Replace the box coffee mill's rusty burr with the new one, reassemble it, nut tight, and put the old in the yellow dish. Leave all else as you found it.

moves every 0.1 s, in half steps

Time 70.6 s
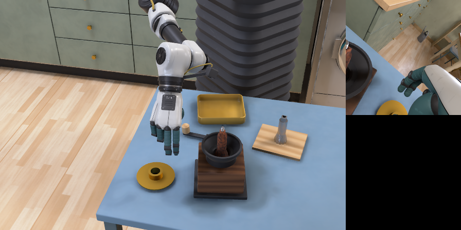C538 R495694467499600499486499401038t515520625i524573625m506573625r490540566l478539559e483645572

R606396492t500500499i500499500m500500501
R605404494t500499500m500500501
R599416494t500499501
R586434495500500500500m500499499
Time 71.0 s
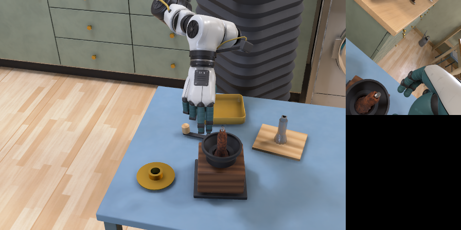C538 R515676466500600500487500401037t515520625i524573625m506573626r490540566l478539559e493647566

R565458498
R545480500
R525492501
R513496501
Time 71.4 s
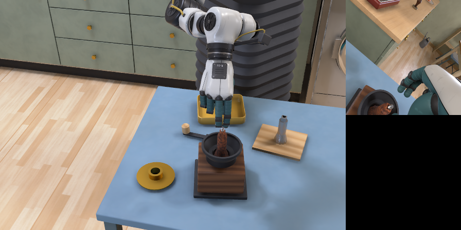C538 R523673465500600500487500401036t515521625i524573625m506572625r490540566l478539559e503650563

hold
hold
hold
R500516504
R500536504
